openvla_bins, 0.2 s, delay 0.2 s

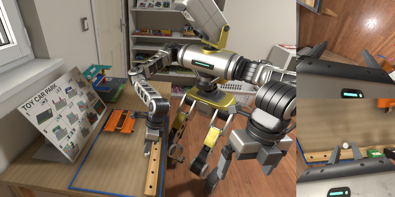R -7 202 739, -22 83 51, 4 -51 86, 35. L 238 180 432, -2 86 52, 99 -4 11, 110. Base. Camera 613, 2 -86 -51

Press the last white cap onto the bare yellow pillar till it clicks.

128 128 128 128 128 128 82 128 128 128 128 128 128 255 128 128 128
